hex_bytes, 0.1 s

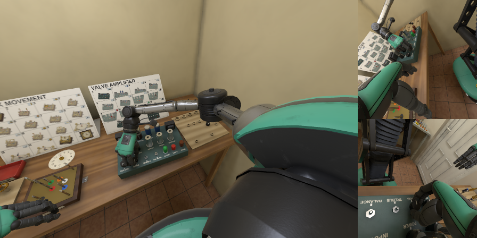R -200 513 280, 2 100 -4, -22 -3 -97, 16, tips 15 31 123, 24 63 125, 6 62 124, -10 43 56, -22 42 51. L -380 426 17, 0 100 0, -62 0 -79, 96, tips 15 12 123, 21 -106 124, 4 -106 125, -13 -107 122, -28 -104 102. Base. Head -37 42. Camera 588, 1 68 73, 100 -1 0

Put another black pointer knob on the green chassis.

8037FD7E8800800800FB5800800800800800800800800800800800800800800800800800800800800800000800800800800800800800800800800800800800800800800800800800800
